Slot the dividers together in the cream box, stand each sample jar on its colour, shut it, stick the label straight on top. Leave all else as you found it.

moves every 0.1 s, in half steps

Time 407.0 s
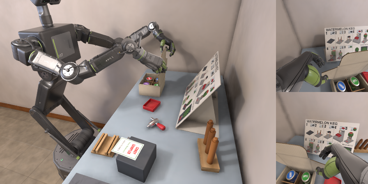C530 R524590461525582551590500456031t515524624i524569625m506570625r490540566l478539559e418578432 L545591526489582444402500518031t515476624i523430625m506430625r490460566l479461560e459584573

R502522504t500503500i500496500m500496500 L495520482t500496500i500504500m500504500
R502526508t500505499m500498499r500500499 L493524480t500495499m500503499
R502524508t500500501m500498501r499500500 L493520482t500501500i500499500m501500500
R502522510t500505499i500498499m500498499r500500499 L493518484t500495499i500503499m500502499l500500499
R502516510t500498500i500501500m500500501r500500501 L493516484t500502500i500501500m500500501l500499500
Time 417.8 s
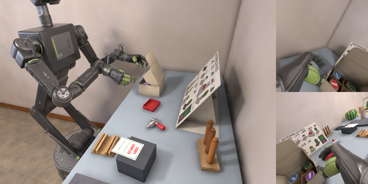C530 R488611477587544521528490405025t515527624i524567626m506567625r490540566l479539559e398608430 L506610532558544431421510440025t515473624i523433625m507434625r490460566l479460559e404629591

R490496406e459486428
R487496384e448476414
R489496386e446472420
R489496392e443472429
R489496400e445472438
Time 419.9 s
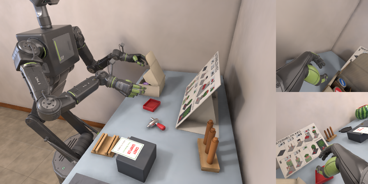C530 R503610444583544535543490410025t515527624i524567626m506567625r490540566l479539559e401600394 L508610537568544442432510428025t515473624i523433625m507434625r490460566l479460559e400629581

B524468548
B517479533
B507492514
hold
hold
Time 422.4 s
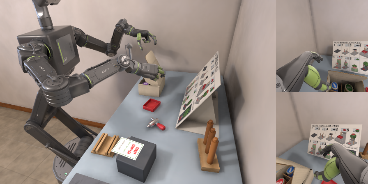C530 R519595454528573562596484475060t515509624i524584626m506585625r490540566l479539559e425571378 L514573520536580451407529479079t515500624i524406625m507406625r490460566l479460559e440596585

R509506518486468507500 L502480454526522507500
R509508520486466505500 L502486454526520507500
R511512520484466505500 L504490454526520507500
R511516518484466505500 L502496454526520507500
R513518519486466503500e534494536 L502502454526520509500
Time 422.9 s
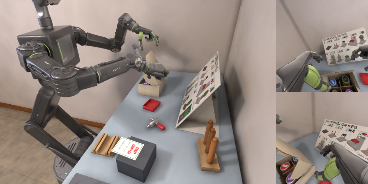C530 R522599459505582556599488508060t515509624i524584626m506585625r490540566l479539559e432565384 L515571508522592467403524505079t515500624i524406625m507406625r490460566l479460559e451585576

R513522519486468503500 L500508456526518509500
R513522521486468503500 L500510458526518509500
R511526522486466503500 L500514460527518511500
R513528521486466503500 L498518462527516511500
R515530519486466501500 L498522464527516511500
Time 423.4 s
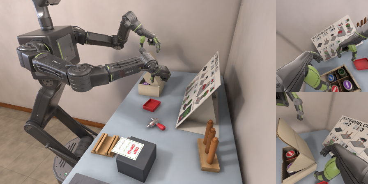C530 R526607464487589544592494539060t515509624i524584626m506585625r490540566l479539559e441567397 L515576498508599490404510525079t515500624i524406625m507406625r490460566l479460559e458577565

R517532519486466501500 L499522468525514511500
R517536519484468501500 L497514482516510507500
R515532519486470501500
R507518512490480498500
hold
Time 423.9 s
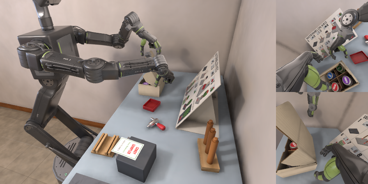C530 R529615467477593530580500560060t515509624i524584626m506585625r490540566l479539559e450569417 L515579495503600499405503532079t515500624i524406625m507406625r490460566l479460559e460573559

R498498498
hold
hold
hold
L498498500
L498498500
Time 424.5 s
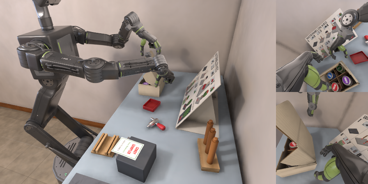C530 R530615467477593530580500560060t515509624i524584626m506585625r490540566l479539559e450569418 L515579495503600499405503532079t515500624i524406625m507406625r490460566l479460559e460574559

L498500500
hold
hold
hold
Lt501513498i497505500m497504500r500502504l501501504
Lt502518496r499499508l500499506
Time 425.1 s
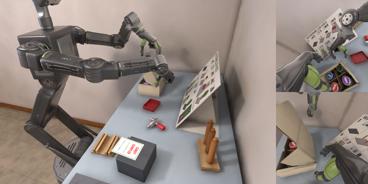C530 R530615467477593530580500560060t515509624i524584626m506585625r490540566l479539559e450569418 L515579495503600499405503532084t515508624i522409625m505408625r490461569l479461561e460574559

Lt503520494r498499508l498500507
Lt502518492i500501500r498498508l498499507
Lt500514493r499497508l499498507
Lr500496508l499497507
Lr500496508l499497507
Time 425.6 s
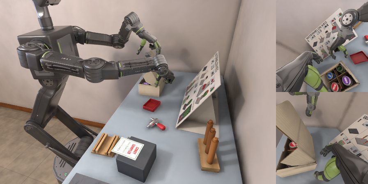C530 R530615467477593530580500560060t515509624i524584626m506585625r490540566l479539559e450569418 L515579495503600499405503531096t517530615i521411625m504410625r488457581l477459572e460574559

Lt500502499r500495508l499496507
Lr500494508l500495506
Lr500494507l500495506
Lr500493507l500494506
Lr500492507l500495505
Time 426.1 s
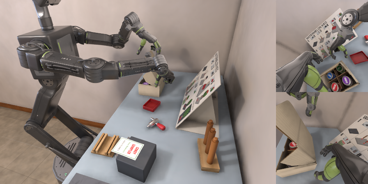C530 R530615467477593530580500560060t515509624i524584626m506585625r490540566l479539559e450569418 L515579495503600499405503531096t517528616i521411625m504410625r488447595l476451584e460574559

R494500500 L500500500500500502500r500492506l500496505
R492518506500502500500 L504508498505500512500r500491506
R490538510 L510518496509500522500r500491506l501498503
R489544515500502500500 L514526495509502528500r500492505l501498503
R489534515500502500500 L514526495509502530500r500494504l501498503e509466470
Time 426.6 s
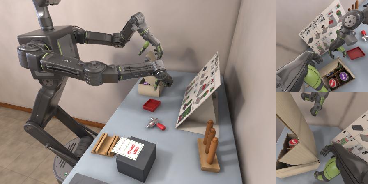C530 R528623469478593530581500559060t515509624i524584626m506585625r490540566l479539559e449572418 L517584494486599504406485532096t517528616i521411625m504410625r488433605l477446590e461571554

R487524513 L512526495509500528500r500496504l500499503e511458467
R484514509 L512524497509500526500r500497503l500499503e508462462
R488508505 L508524498509502526500r500497503l500498503e504474454
R494500502 L502522498509502522500r500497503l500498503
L490518502505500512500r500498503l500498503
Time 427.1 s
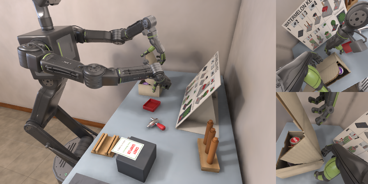C530 R527626471477593530581501559060t515509624i524584626m506585625r490540566l479539559e448575417 L519591494463592513413461531096t517528616i521411625m504410625r488428610l477444595e463563544

L478514509r500498503l500498503e501508516
L473516513498500496500t500504497r500497503l500498503e498516540
L469518513498500492500t499505497r500497503l500497503e496524542
L466520512498500492500t497504497r500497503l500497503e490534543
L466522512496500490500t495503497r500496503l500497503e490534543
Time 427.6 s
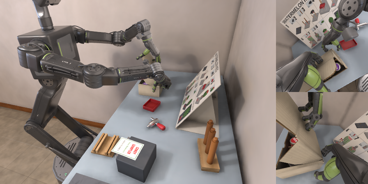C530 R527626471478593530581501559060t515509624i524584626m506585625r490540566l479539559e448575417 L512595496467594512412465531096t516530615i521411625m504410625r488423615l477440600e462568554

R496498500 L468522509496500490500t495503497r499496503l500497502
Ri500500499 L468524509496500490500t499501499m500501500r499496502l500497502
L484524505495500488500t501499502m501502500r500496502l500497502
L500520500495500484500t501497503m501503500r500496502l500497502
L506516498493500480500t499498501m501503500r500496502l500497502
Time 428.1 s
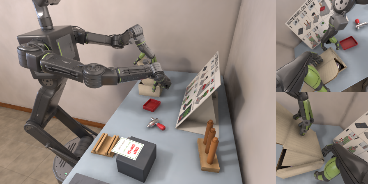C530 R526626471478593530581501558061t515509624i523586625m506585625r490540566l479539559e448575417 L508601498481598507408480533096t514526617i521411625m504411625r488416619l477434604e459576563

Ri501499501 L506516498491500476500t497501499r500496502l500497502
Ri501497501 L506516500491500472500m500501500r500496502l500497502
Ri502496501 L506516500491500472500t495500499m500499500r500496501l500497502
Ri502495500 L510518496489498472500t494501498m499498500l500496501
Ri502494500 L518524493491498472500t496501498l500496501
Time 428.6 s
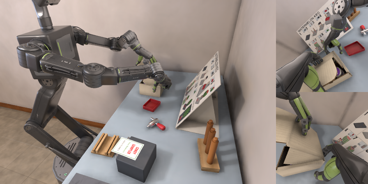C530 R527626470478593530582500558062t515509624i522588625m506585625r490540566l479539559e448575417 L509604497504600498406504533096t508530614i521411625m504412625r488410621l477429606e454583571

Ri503493500 L524530491491500474500t503502498m499499500l500496501
Ri503491501 L528536491493500478500t505502499m500499501
Ri503489501 L528542491493500484500t507502500m500500501l499501502
Ri503487501 L528546491495498488500t506501500i499503501m501502501l499505502
Ri503491500 L524538491496498490500t501499501i499503501m501503500l498506502
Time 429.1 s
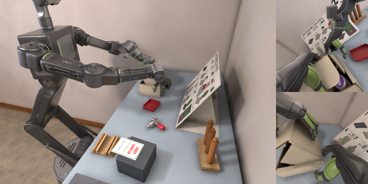C530 R527626471478593530582500558060t515509624i523585626m506585625r490540566l479539559e448575417 L517611495524597492409525533096t514533612i521411625m504410626r488410621l477422608e450591573

L518526491t497497501i500501500m500501499l498505502
L506496498502498508500
Ri501496499 L494466502507498522500
Ri500497499 L490450504509500528500t495497503i500499500l500488498
Ri500499499 L488446505511500530500t492496502i500499500l501487498e533444474
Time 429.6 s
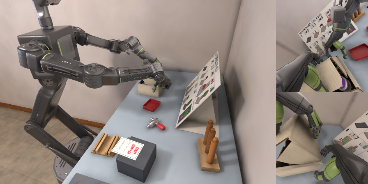C530 R527626471478593530581501558058t515509624i525580625m506585625r490540566l479539559e448575417 L517608495511599496406512533096t510529615i521411626m504411625r488410621l475418609e453587570

Ri499500500 L494448502511500532500t491496501l500489498
Ri499501500 L500448500511500532500t493499498
Ri499502500 L504448498512500534500t499498501l498498500
L506450498514500533500t506500501
Ri500502500 L506452498514500533500t511503500l499499500
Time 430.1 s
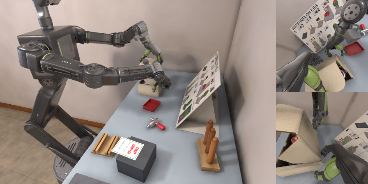C530 R527626471477593530581501559059t515510624i524582625m506585625r490540566l479539559e448575417 L517595495480598507408478532096t506527615i521411625m504411625r488410621l474411608e461571558

Ri500502500 L504454498511500532500t509504499l500498500
L500470498507500518500t503503499l500498500
Ll500498500
Ri500501500 Lt498500500l499496499
Ll499495498
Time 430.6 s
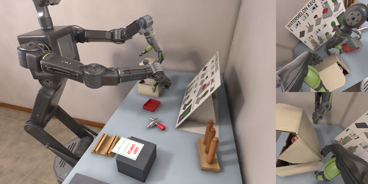C530 R527626471477593530581501559060t515510624i524584625m506585625r490540566l479539559e448575417 L517590495469594511411467531096t511530614i521411625m504411625r488410621l473406607e463563550

hold
hold
Lt505497502i500501500m500501500r500501500l499498499
Lt505487507
Lt502481508
Lt498482506
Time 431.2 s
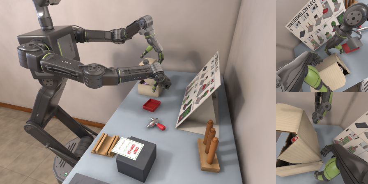C530 R527626471477593530581501559060t515510624i524584625m506585625r490540566l479539559e448575417 L517590495469594511411467531088t515514622i521412625m504412625r488411621l473406607e463563550

Lt499483503
Lt500483502
Lt501485501
hold
Lt501496500
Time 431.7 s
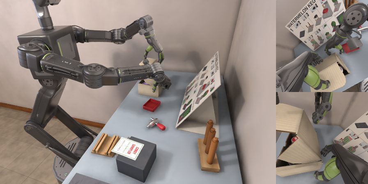C530 R527626471477593530581501559060t515510624i524584625m506585625r490540566l479539559e448575417 L517590495469594511411467531066t515492624i521412625m504412625r488411621l473405607e463563550

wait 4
L496496502
hold
L496498500
hold
hold
L492508504502508508500
L486520509505514514500
L486526509
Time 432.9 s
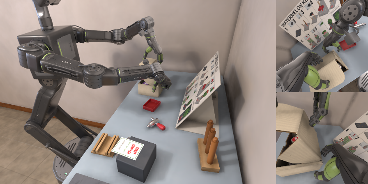C530 R527626471477593530581501559060t515510624i524584625m506585625r490540566l479539559e448575417 L515593496464592515415461536066t515492624i521412625m504412625r488411621l473405607e463564549

L488526505500504500500
L486524507495502488500
L480522509491500478500
L476520511489500474500t500499500
L474520511487500475500t500498500
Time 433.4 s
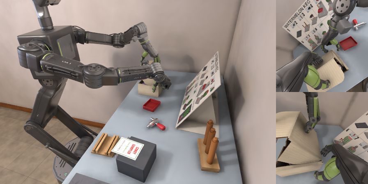C530 R527626471477593530581501559060t515510624i524584625m506585625r490540566l479539559e448575417 L511599498479597509411477539066t515493624i521412625m504412625r488411621l473405607e460573560

L480522509487500475500t500497500e478536553
L486524505489500474500t499497500
L496524500489500476500i501501500
L506524496491500480500
L514522493495500488500
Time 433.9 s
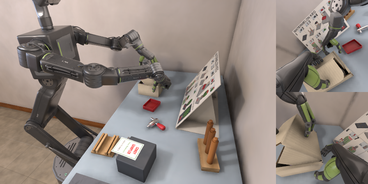C530 R526626471477593530581501559060t515510624i524584625m506585625r490540566l479539559e448575417 L511606498500600500408500540065t515492624i522412625m504412625r488411621l473405607e454582571

L518520491500500498500
L522518489502500506500i499500500
L524514489504500510500i498499500
L514508493504500508500t500497500
Lt501496500i500499500
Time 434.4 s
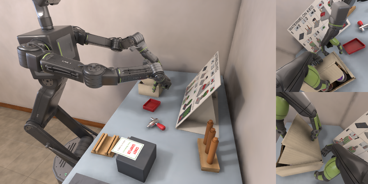C530 R527626471477593530581501559060t515510624i524584625m506585625r490540566l479539559e448575417 L516609496495600502408494540066t514493624i520412625m504412625r488411621l473405607e456582566

L498498500t501495500i501500500
Lt502494500
L498500500498500498500t502494500
L494510502493500488500
Ri500500501 L488520505491500476500
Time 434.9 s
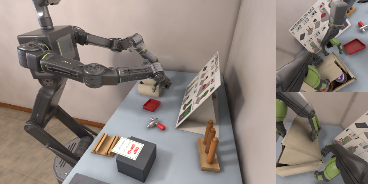C530 R527626471477593530581501559060t515510624i524584625m506585625r490540566l479539559e448575417 L515611496500600499408501540064t516491624i521411625m504412625r488411621l473405607e455583567

L482524507489500472500t501495501
L478524509489500472500i500501500m500500501
L478524507491500482500t500497501i500502500m500501501
Ri500500499 L480522505t499500500i500504500m500502501
L488518503504500510500t498501499i500506500m500505500
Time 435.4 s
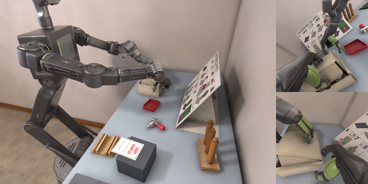C530 R527626471478593530581501559060t515510624i524584625m506585625r490540566l479539559e448575417 L512616497516598493410518539068t516492625i521410625m504408626r488411621l473404607e448592576

L492514502511500524500t497500498i499508500m501509499
L496510500513500529500t498496499i499508501m501512499
L496512500513500531500
L496516500511500530500
L496522500511500526500t503495501i501496499m499500500
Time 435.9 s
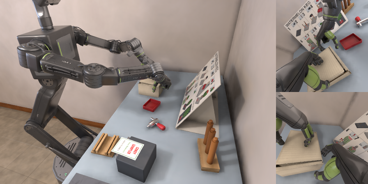C530 R527626471477593530581501559060t515510624i524584625m506585625r490540566l479539559e448575417 L511618498493600502408493539060t513491624i520414626m505418625r488411621l473404607e452587570

Lt504496502i502494499m499494501
L496506500t502500500i503492498m500494500
Lt500502500i503491499m500496500
L498508500502500504500t499502499m500495500
Li499498501m500494501
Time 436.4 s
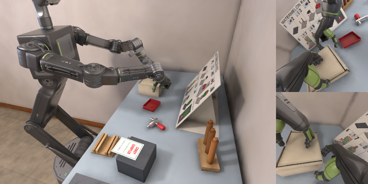C530 R526626471478593530581501559060t515510624i524585625m506585625r490540566l479539559e448575417 L511619498490599504409489539066t516491624i523408624m504413625r488411621l472404607e454587568

Li498503502m500493502
R500496498t500506500i500499501m500494500 L498502500i496506502
R505478488t500512500m500488500 L498474500i496509501e510480498
R511458475t500512500i500499500m500488500 L498442504i497510500m500496500
R503444468500502498500t500510500i500501500m500490500 L509414516500500498500i500501499m500502499
